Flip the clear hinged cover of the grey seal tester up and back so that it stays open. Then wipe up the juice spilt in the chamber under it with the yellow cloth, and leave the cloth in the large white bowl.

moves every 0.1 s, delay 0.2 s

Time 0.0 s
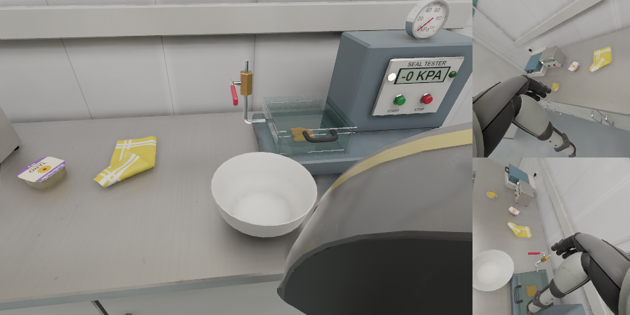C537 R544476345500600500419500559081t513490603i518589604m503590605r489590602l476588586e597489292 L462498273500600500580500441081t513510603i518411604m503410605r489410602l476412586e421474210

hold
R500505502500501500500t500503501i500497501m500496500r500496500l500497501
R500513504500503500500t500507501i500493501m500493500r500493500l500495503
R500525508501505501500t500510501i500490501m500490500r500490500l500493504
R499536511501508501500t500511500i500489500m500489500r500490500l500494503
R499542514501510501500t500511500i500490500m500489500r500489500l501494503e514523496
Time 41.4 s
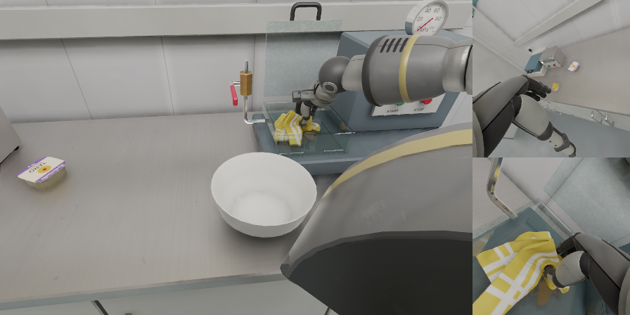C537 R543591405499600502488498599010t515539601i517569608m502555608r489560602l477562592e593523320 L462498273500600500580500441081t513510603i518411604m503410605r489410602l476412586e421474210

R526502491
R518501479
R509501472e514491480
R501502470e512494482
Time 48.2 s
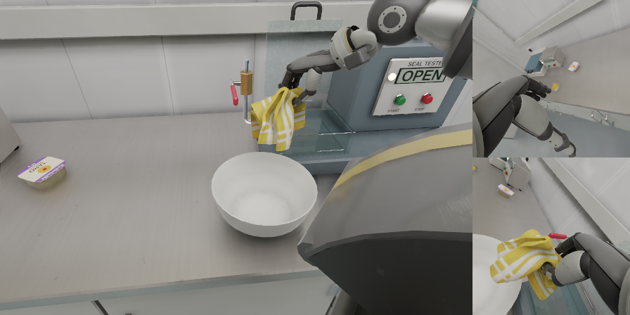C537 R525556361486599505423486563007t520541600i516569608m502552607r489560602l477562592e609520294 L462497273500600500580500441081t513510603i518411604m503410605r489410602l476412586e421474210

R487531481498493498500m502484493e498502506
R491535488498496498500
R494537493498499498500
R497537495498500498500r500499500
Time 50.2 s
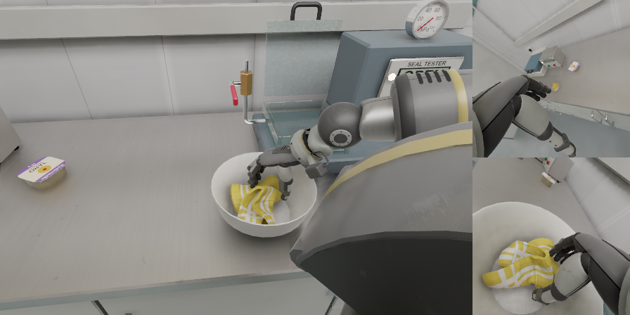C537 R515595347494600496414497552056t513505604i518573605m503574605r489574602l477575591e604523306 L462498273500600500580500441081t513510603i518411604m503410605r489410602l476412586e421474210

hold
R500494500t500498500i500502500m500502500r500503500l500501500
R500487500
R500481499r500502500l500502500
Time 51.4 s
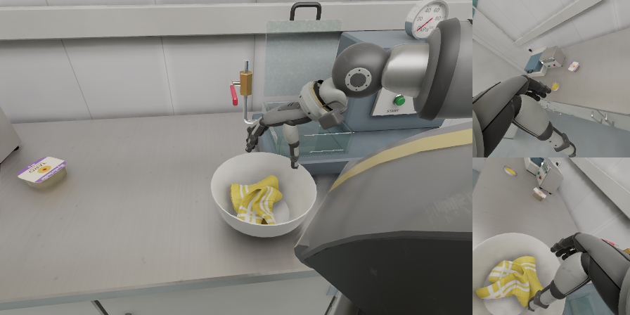C537 R515571347491600497415494552081t512492604i518586605m503587605r489588602l477586587e607521299 L462498273500600500580500441081t513510603i518411604m503410605r489410602l476412586e421474210

R500473500501500502500
R500481500
R500487500
R500493500
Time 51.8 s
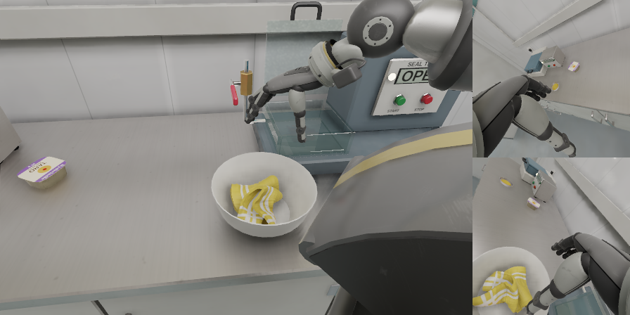C537 R515556347488599499415491552081t512489603i518589604m503589605r489590602l477588586e608521297 L462498273500600500580500441081t513510603i518411604m503410605r489410602l476412586e421474210

hold
hold
hold
hold
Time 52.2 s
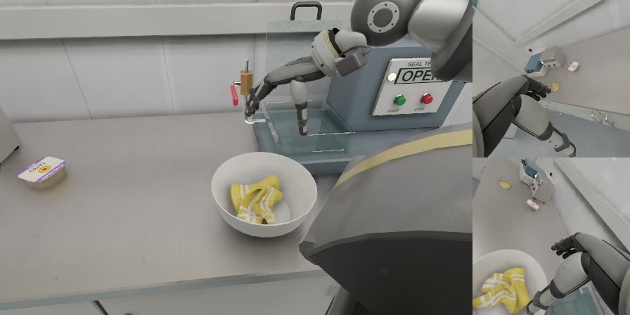C537 R515554346488599499415491552081t512489603i518589604m503589605r489590602l477588586e608521297 L462498273500600500580500441081t513510603i518411604m503410605r489410602l476412586e421474210

hold
hold
hold
hold
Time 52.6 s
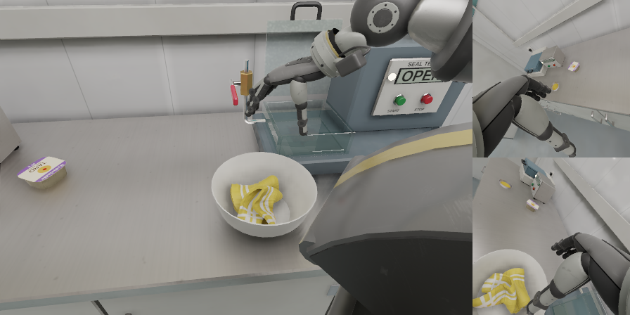C537 R515554347488599499415491552081t512489603i518589604m503589605r489590602l477588586e608521297 L462498273500600500580500441081t513510603i518411604m503410605r489410602l476412586e421474210

hold
hold
hold
hold
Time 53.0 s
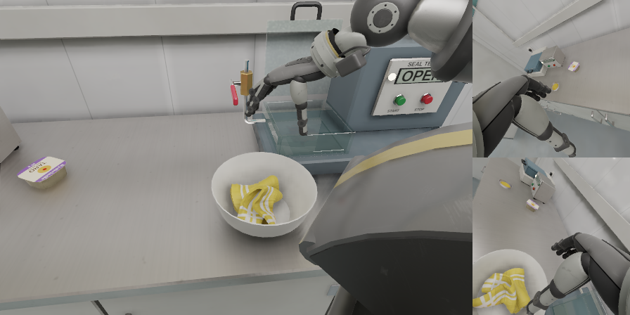C537 R515554347488599499415491552081t512489603i518589604m503589605r489590602l477588586e608521297 L462498273500600500580500441081t513510603i518411604m503410605r489410602l476412586e421474210

hold
hold
hold
hold
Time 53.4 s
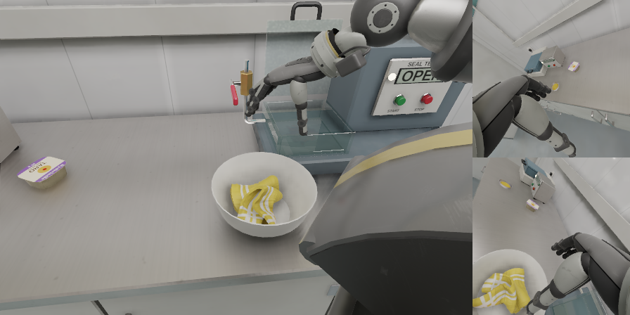C537 R515554347488599499415491552081t512489603i518589604m503589605r489590602l477588586e608521297 L462498273500600500580500441081t513510603i518411604m503410605r489410602l476412586e421474210

done
